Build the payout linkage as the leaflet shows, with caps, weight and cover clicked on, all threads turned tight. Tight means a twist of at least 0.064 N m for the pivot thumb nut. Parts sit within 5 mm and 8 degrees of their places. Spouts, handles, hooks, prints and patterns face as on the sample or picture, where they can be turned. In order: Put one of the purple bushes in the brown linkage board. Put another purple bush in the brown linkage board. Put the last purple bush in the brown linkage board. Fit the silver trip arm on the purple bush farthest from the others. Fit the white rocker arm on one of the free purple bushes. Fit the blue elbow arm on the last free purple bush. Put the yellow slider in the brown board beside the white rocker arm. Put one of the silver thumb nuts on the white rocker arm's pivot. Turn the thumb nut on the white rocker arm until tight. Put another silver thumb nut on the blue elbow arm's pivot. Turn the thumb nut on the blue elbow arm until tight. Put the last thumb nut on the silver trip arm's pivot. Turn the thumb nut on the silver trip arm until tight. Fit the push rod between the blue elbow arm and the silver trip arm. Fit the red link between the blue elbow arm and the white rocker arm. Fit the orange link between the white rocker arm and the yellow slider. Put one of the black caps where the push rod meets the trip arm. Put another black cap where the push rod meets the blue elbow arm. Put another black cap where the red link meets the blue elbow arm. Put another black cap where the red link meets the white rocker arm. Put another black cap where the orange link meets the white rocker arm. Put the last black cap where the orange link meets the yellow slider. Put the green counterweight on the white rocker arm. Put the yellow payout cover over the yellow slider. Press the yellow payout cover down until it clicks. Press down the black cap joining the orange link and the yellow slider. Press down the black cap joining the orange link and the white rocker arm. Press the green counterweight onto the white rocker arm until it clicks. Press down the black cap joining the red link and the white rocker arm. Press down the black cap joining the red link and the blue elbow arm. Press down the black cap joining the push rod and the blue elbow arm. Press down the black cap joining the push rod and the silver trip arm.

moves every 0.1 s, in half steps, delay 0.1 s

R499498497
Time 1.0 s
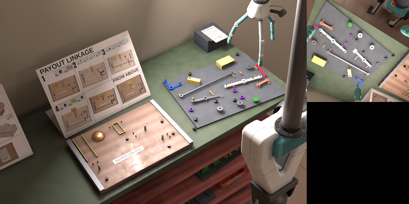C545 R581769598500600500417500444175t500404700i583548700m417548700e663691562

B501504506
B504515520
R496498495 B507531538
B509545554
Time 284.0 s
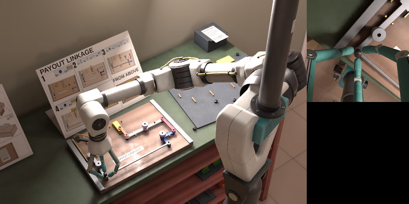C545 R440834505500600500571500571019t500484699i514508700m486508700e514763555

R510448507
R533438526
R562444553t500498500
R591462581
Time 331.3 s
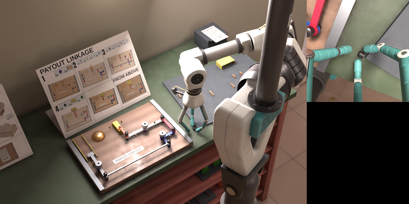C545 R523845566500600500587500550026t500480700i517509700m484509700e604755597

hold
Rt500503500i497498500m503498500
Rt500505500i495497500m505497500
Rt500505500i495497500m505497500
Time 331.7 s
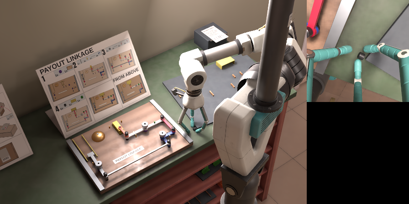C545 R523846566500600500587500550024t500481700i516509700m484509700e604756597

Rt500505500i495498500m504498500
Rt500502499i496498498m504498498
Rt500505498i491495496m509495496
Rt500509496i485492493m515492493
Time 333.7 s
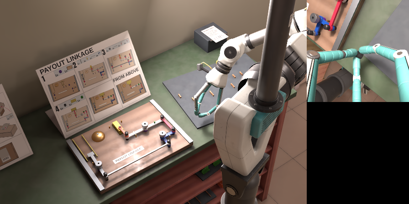C545 R529831574454585473574553541006t500493697i511503698m490503698e640727587

R521528533481504540500
R518536525479504543500
R515542519477504547500
R510542515477504547500
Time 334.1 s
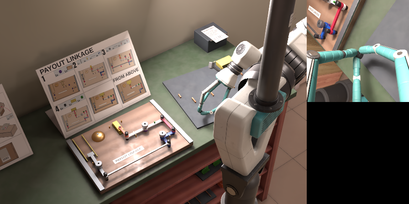C545 R532834580436569465560573532006t500493697i511503698m490503698e643725585

R506538511479504546500
R503530508481502543500
R500522503485502536500i482495493
R500514500491502524500
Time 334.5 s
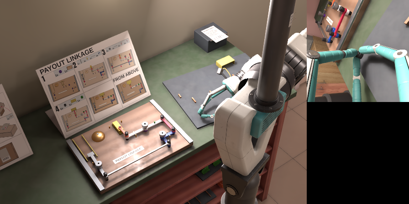C545 R533840581421545458540589521006t500493697i511503698m490503698e640735586

Rm518495493
hold
hold
hold
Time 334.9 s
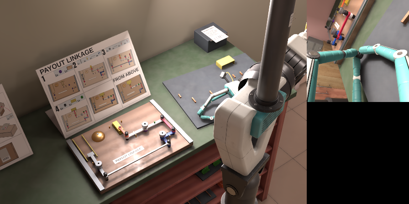C545 R532841582417534457530594516006t500493697i511503698m490503698e638741586

hold
R500500497
R500504497i482496493
R500506497
R500506497
R500506497
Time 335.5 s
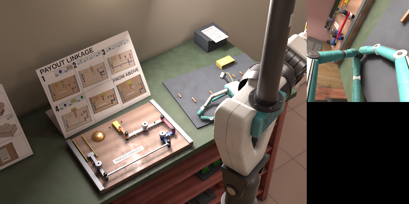C545 R532842582417535457530594516006t500493697i511504698m490503698e638741586

hold
hold
Rm519495493
hold
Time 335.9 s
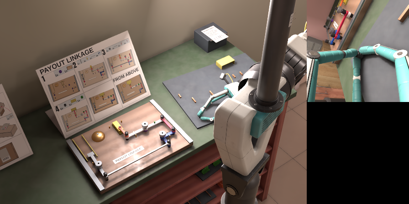C545 R532843582417535457530594516006t500493697i510504698m490503698e637742586

R501498496
Rt500504499
Rt500503499i486496495m515496495
R500498497t500501499i494498498m506498498
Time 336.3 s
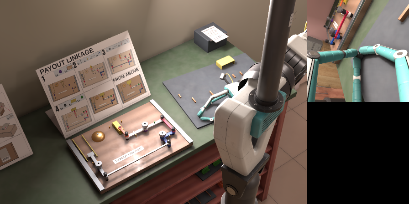C545 R532843582417535457530594516006t500493697i511504698m490503698e637742586

Rt500500499i500501500m500501500
Rt500499500i501501500m499501500
Rt500498500i501501500m499501500
Rt500497501i502502500m498502500
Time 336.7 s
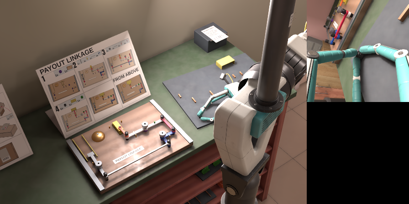C545 R532843582417535457530594516009t500492697i512504699m488504699e637742586

Rt500495501i504504500m495504500
Rt500492501i507507500m492507500
Rt500492501i508508501m492508501
Rt500494501i507509501m492509501
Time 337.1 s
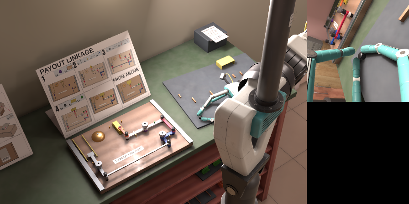C545 R532843582417535457530594516018t500485698i515505698m486505698e637742586

R501500499t500497501i506509502m493509502
R501484499t500498501i506509502m494509502
R503466497m494509502
R501462499504500493500m496508501
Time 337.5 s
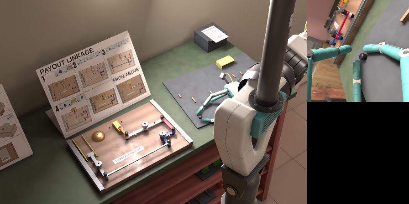C545 R532842582417535457530594517029t500479699i519510699m481509699e638741586

R500466497509500484500t500502500i500500501m501500500
R497476494515498473500t500504500i496496500m504495500
R496480493519498463500i495495499
R494482495523498456500i494495499m505495499
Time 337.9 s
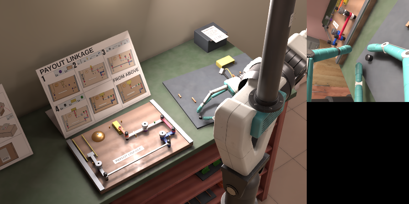C545 R532837582420542458537591520034t500481699i522514700m479514700e640734586

R494482495526498453500t500502500i497497499
R493484493526500453500t500501500i499499500m502499500
R493484493526500455500t500502499i498498499m502499499
R493488493524500457500t500499500i499499500m501499500
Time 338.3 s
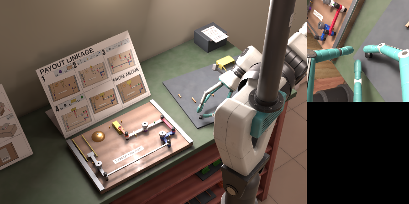C545 R532837581432564463556577530024t500483699i517510699m484510699e642726585

R493490493523498456500i499499500
R493492493524498451500
R494494497527498448500
R493494499530500445500
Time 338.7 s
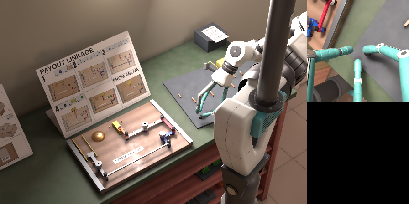C545 R532836580453584474574554541022t500483699i515509699m485509699e641727587

R492494500531500444500
R490492499528500447500e419562539
R490494499526500453500
R491494497523500458500
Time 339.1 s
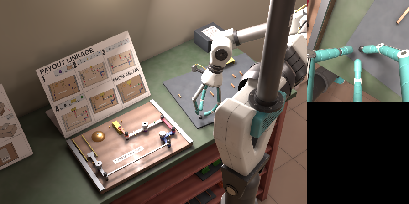C545 R533836581480597488585523548022t500483699i515509699m485509699e631736592

R494496495518500470500
R497496494512500481500
R500498494505500491500
hold
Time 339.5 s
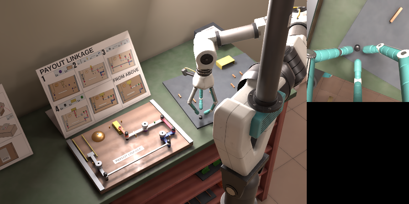C545 R532836582499600499587501549022t500483699i515509699m485509699e619743596

hold
R500498497
hold
R497504497
R493510496
